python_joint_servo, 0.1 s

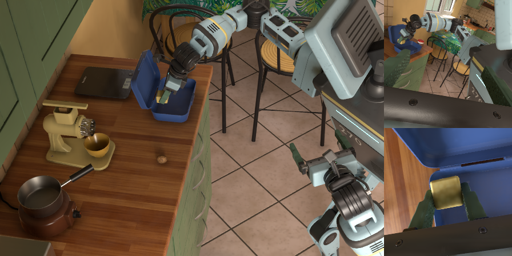R joints 35 101 -18 102 -102 65 56, 450 -627 96, 34 -29 -89, -66 -75 0, 39. L joints 89 19 -15 102 -56 83 -17, 406 71 407, -35 -93 -7, -93 34 11, 110. Torso joints 429. Camera 1207 772 1484, -38 -61 -70, -82 56 -4
right.servo_j([0.609, 1.771, -0.312, 1.777, -1.786, 1.129, 0.981])
right.gripper.move(0.039)
left.servo_j([1.547, 0.324, -0.263, 1.774, -0.975, 1.456, -0.297])
left.gripper.move(0.110)
torso.move(0.429)

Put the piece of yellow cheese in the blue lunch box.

right.servo_j([0.676, 1.880, -0.471, 1.797, -1.697, 1.011, 0.954])
right.gripper.move(0.037)
